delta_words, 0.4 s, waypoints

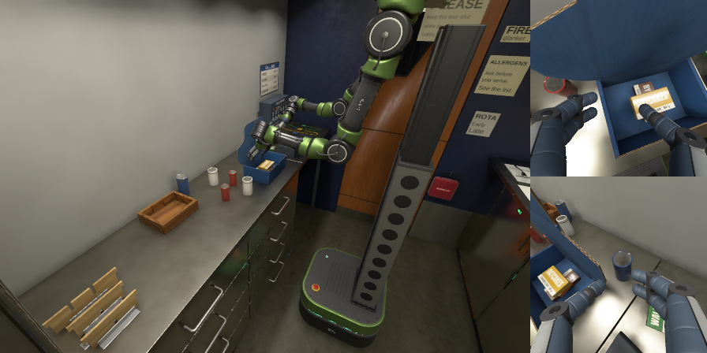R 45 518 1441, -76 62 -22, -28 0 96, 35, tips 0 -27 146, 12 26 146, -12 26 147. L -32 553 1137, -32 85 41, 74 -4 67, 57, tips 0 37 146, 12 -37 147, -12 -37 147. Base. Camera 1580, 1 51 86, 100 -2 0

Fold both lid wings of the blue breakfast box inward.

R right 0t500500500i500500500m500500500 L left 89 up 27 near 69 tipaway 14 cw 17 tipleft 10 close 16t500491500i500508500m500508500 B500500500
